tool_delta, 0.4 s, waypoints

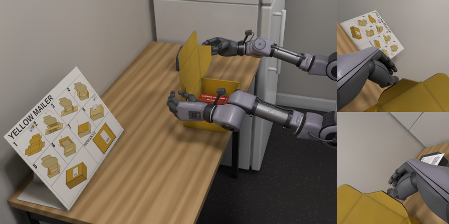R 101 776 1570, -88 0 -48, -48 0 88, 12, tips 13 32 124, 22 59 126, 5 60 126, -12 60 121, -31 61 109. L -21 776 1229, -38 0 93, 93 0 38, 12, tips 14 -33 125, 22 -59 126, 5 -59 125, -12 -60 122, -31 -61 110. Base. Camera 1809, -4 57 82, 100 7 0

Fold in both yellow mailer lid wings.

R501489500499500500501t501500500i500500500m500500500r500500500l500500500 L501511501499500500499t500499500i500500500m500499500r500499500l500500500 B500500500
